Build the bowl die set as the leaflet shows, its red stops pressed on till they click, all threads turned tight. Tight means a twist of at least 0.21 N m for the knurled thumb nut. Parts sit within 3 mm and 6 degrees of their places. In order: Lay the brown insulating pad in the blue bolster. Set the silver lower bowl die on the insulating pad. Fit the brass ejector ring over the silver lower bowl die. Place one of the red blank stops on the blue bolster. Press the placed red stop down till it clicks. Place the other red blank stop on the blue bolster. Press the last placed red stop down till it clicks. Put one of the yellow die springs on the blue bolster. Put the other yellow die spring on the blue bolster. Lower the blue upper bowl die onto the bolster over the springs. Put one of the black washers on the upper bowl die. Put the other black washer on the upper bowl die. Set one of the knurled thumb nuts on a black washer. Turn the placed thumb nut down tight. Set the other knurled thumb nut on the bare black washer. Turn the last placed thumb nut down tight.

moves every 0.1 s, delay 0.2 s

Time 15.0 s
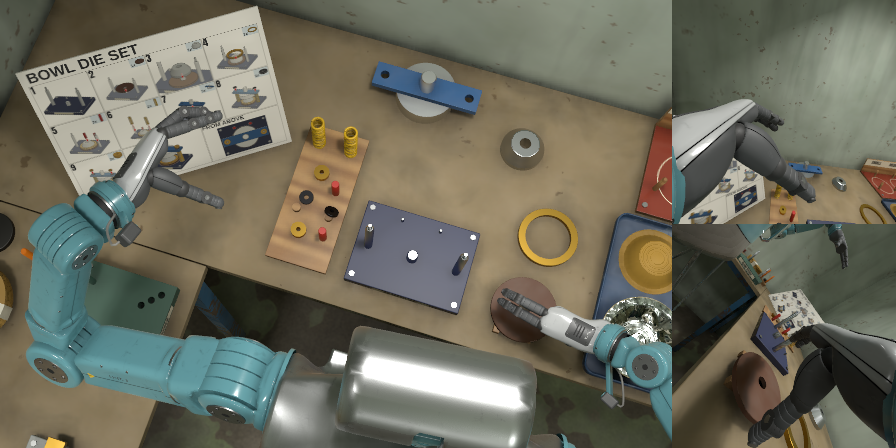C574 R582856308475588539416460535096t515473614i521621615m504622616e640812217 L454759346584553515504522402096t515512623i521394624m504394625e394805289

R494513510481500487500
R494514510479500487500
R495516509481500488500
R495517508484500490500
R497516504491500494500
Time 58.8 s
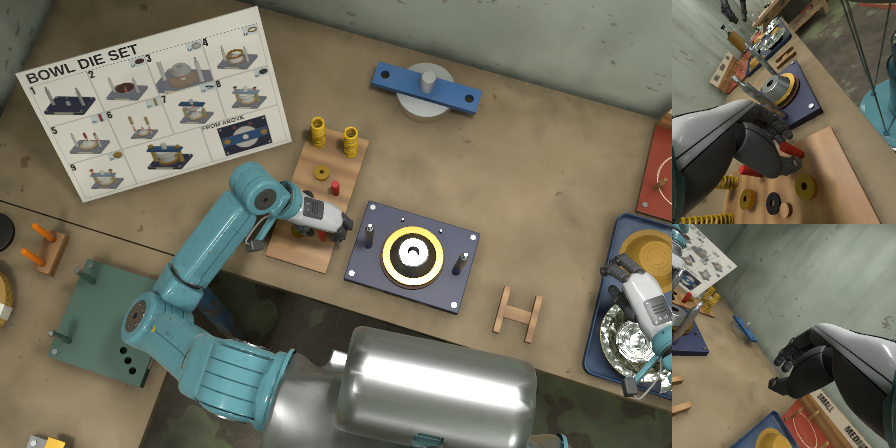C574 R607825317483586548476449583019t515530625i523564625m506564625e647781208 L488862348500600500400500506030t515476624i524431625m507431625e421833301

Lt500494500i500505500m500505500
hold
Lt500494500i500505500m500505500
Lt500495500i500505500m500505500
Lt500496500i500505500m500505500
Lt500496500i500505500m500505500
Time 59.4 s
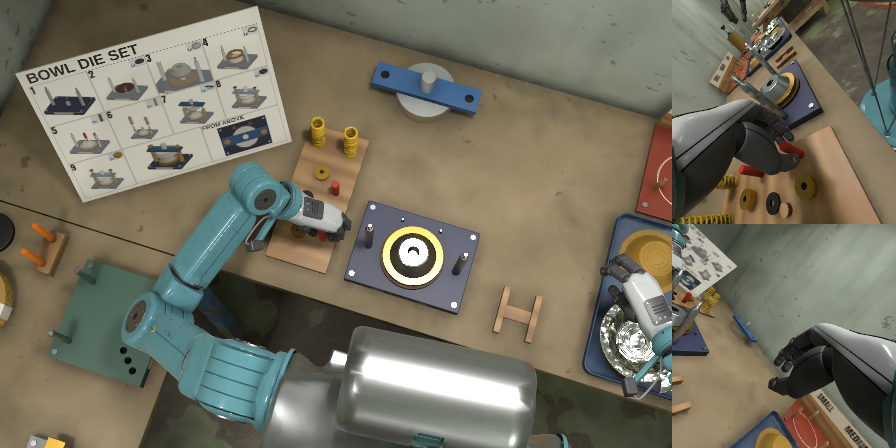C574 R607825317483586548476449583019t515530625i523564625m506564625e647781208 L488862348500600500400500506019t515470624i524436625m507436625e421833301

Lt500495500i500506500m500505500
Lt500495500i500506500m500505500
Lt499500500i500506500m500501500
Lt500495498i499502499m499502499
Lt501488496i498504498m499505497
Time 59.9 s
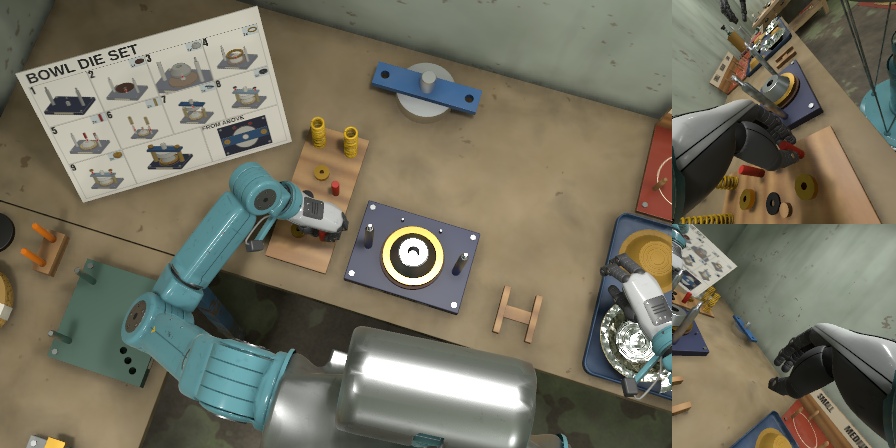C574 R607825317483586548476449583019t515530625i523564625m506564625e647781208 L488861348500600500400500506008t515466625i525443626m507442626e421833301

Lt502481493i498505497m499508496
Li498507497
Lt502483494i498509497m500508497
Lm500508496
hold
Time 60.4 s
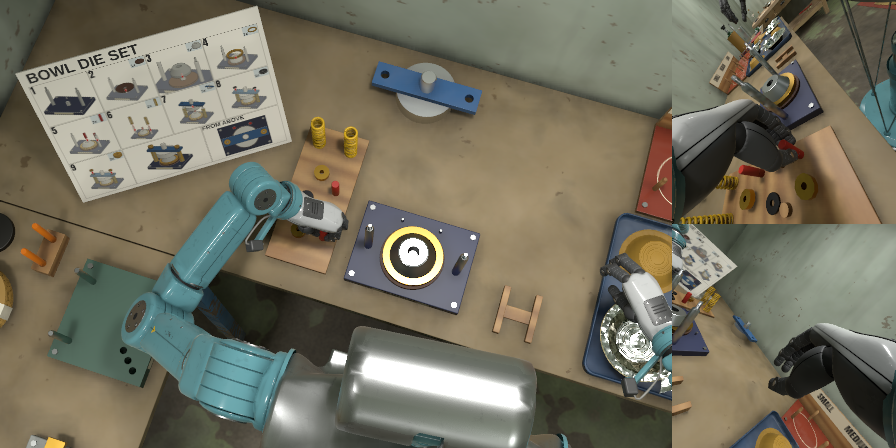C574 R607825317483586548476449583019t515530625i523564625m506564625e647781208 L488862348500600500400500506006t515463624i524443626m506443625e421833301

hold
L500490500
L501481501
L506473506500502500500e507496518
L512472513500504500500e516496528
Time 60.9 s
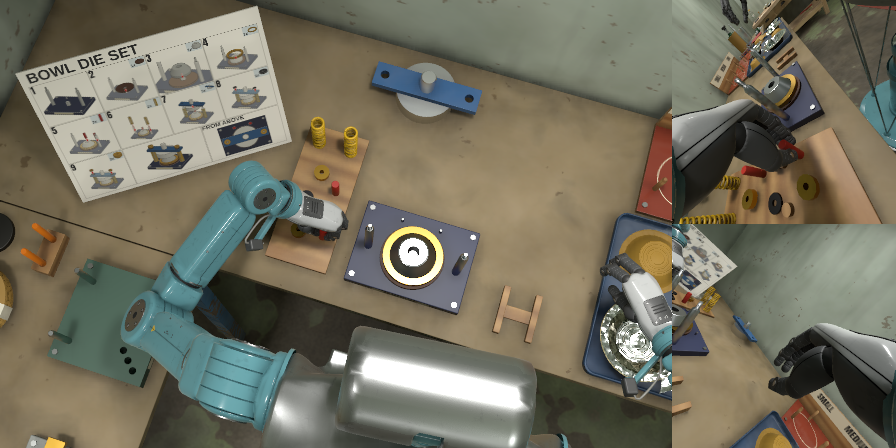C574 R607825317483586548476449583019t515530625i523564625m506564625e647781208 L488859349500600500400500506006t515464624i524443626m507443625e421832301

L522480526500507500500e527495538
L531491536500510500500e538492543
L535497541500512500500e544489542
L537499539500512500500
L542500530500511500500
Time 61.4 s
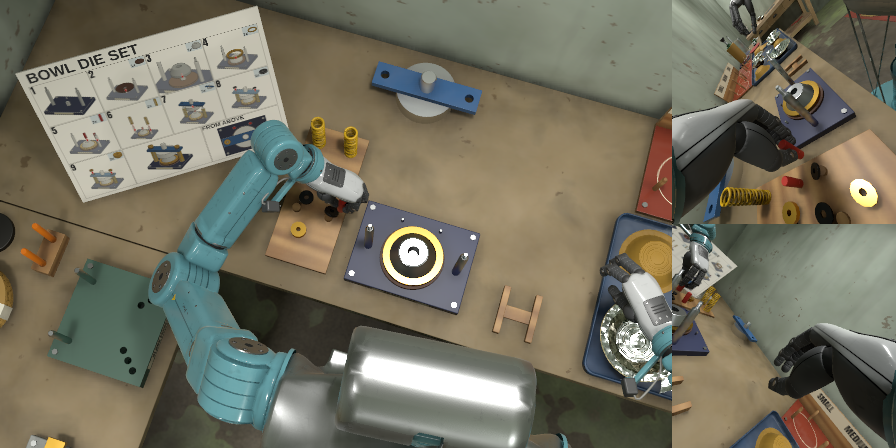C574 R607825317483586548476450583019t515530625i523564625m506564625e647781208 L499849361500600500402500518006t515464624i524443626m507443625e431830317

L547500518501511500500
L548500499501512500500
L546500481501512500500
L543500468501511499500
L539500463500511499500
